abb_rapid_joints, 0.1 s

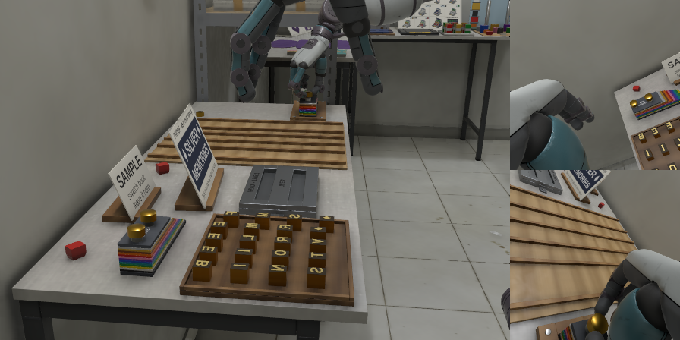R joints 103 83 -91 102 111 -44 -45, 639 -475 66, 3 0 -100, 64 77 2, 12, tips 24 34 134, 26 78 135, 9 55 93. L joints 61 95 -24 127 72 -70 50, 580 468 292, 0 0 -100, -98 -20 0, 119, tips 22 14 152, 30 -130 154, 6 -130 154. Torso joints 441. Base. Camera 545 1114 415, 14 -93 -34, -99 -15 0
T_ROB_R: MoveAbsJ [103.3,83.3,-91.5,101.7,111.2,-44.4,-45.1], vmax, fine, tool0;
T_ROB_R: g_MoveTo 11.8;
T_ROB_R: Set_thumb [24.1,34.2,133.5];
T_ROB_R: Set_index [26.2,77.9,135.4];
T_ROB_R: Set_middle [8.9,54.8,92.7];
T_ROB_L: MoveAbsJ [60.8,95.2,-23.6,126.9,72.4,-70.4,49.9], vmax, fine, tool0;
T_ROB_L: g_MoveTo 119.0;
T_ROB_L: Set_thumb [21.6,13.5,151.9];
T_ROB_L: Set_index [29.9,-129.7,153.6];
T_ROB_L: Set_middle [5.8,-130.2,154.5];
Set_torso [440.8];
Set_base [0.0,0.0,0.0];

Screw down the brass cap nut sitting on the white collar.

T_ROB_R: MoveAbsJ [103.2,84.4,-91.6,103.9,105.1,-41.6,-34.3], vmax, fine, tool0;
T_ROB_R: g_MoveTo 0.0;
T_ROB_R: Set_thumb [25.1,40.2,131.5];
T_ROB_R: Set_index [27.2,72.9,133.4];
T_ROB_R: Set_middle [8.9,53.8,88.7];
T_ROB_L: MoveAbsJ [60.8,95.5,-23.7,127.0,72.5,-70.1,49.9], vmax, fine, tool0;
Set_base [0.2,-0.1,0.0];
